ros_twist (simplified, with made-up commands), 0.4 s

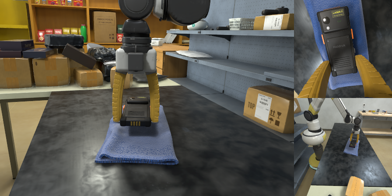R 579 -164 47, 0 0 -100, -96 28 0, 67. Camera 702 319 248, -28 -92 -28, -96 29 2

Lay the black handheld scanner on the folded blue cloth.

twist: {linear: {x: 0.003, y: 0.005, z: -0.002}, angular: {x: 0.01, y: -0.01, z: -0.01}}
gripper: {position: 0.057}
